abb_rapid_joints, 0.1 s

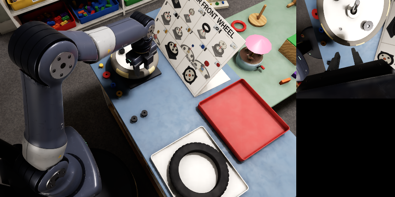R joints -23 34 79 0 68 99, 493 188 123, -1 -1 -100, 97 24 -1, 39. Torso joints 412. Base. Camera 249 -266 843, 24 41 -88, 86 -51 0
MoveAbsJ [-23.5,33.7,79.5,0.0,67.6,99.4], vmax, fine, tool0;
g_MoveTo 38.6;
Set_torso [412.2];
Set_base [0.0,0.0,0.0];

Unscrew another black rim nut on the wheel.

MoveAbsJ [-25.7,39.1,68.8,0.2,72.3,124.0], vmax, fine, tool0;
Set_base [0.0,0.1,0.0];
